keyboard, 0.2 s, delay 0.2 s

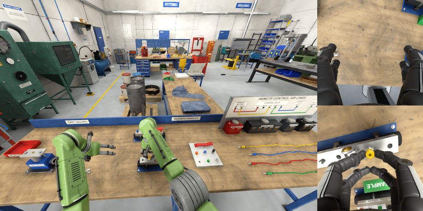R -54 637 407, 0 100 0, -99 0 15, 13, tips 18 -14 147, 18 15 147, -18 7 143, -18 -7 143. L -338 578 375, 7 92 38, 98 -15 17, 126, tips 18 74 147, 18 -74 147, -18 -74 147, -18 74 147. Base. Camera 735, 0 54 84, 100 0 0

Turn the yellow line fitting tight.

R> a1 q3 x1 thumb -1 -4 1 index 0 7 2 middle 0 -1 -1 ring 0 1 -1
